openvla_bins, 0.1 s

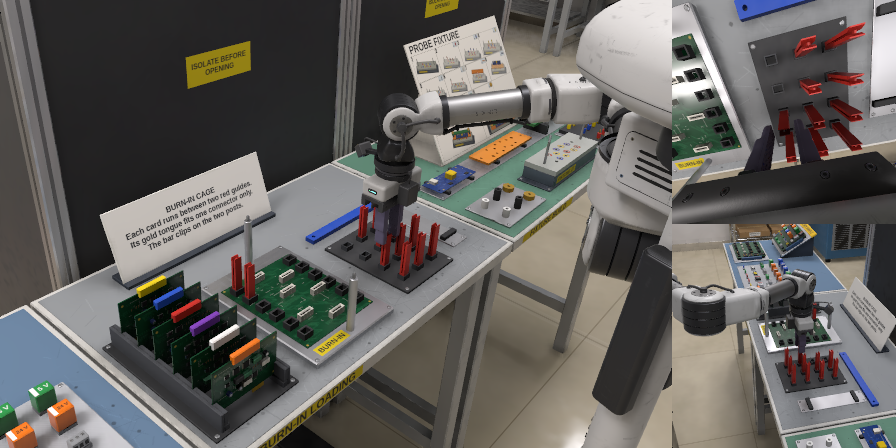R 93 16 1236, -4 85 52, 65 -37 66, 29. Base. Camera 737, 5 -85 -52

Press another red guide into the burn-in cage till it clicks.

128 131 130 128 128 128 66 128 128 128
